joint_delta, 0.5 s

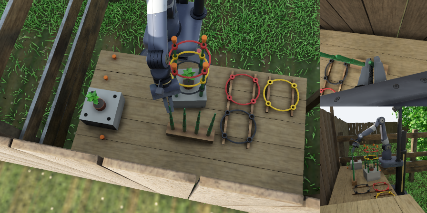R joints -10 19 99 20 27 149, 546 124 1016, 54 26 -80, 43 -90 0, 6. Torso joints 469. Base. Camera 898 245 2087, -31 -14 -94, -20 98 -8

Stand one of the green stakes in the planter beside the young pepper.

R506445432438613573495 B500500500
